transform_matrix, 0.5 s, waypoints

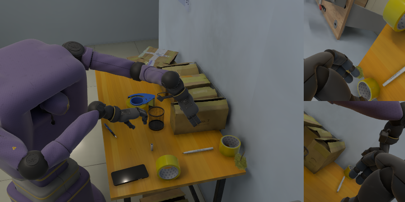R 481 194 193, 25 33 -91, 61 67 41, 36, tips 17 14 105, 26 67 106, 7 67 106. L 667 328 212, 11 58 -81, -82 51 25, 39, tips 16 -13 106, 26 -68 107, 7 -68 107. Camera 1017 -539 940, -44 69 -57, 85 53 -1
right matrix: -0.750 0.614 0.246 0.481 0.660 0.675 0.329 0.194 0.036 0.410 -0.912 0.193; gripper: 0.036; thumb: 0.017 0.014 0.105; index: 0.026 0.067 0.106; middle: 0.007 0.067 0.106
left matrix: -0.557 -0.823 0.112 0.667 -0.638 0.510 0.577 0.328 -0.532 0.250 -0.809 0.212; gripper: 0.039; thumb: 0.016 -0.013 0.106; index: 0.026 -0.068 0.107; middle: 0.007 -0.068 0.107

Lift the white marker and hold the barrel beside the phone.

right matrix: -0.762 0.589 0.270 0.486 0.647 0.694 0.315 0.205 -0.002 0.415 -0.910 0.182
left matrix: -0.586 -0.802 0.118 0.677 -0.573 0.513 0.639 0.321 -0.573 0.307 -0.760 0.198; index: 0.026 -0.067 0.107; middle: 0.007 -0.067 0.107
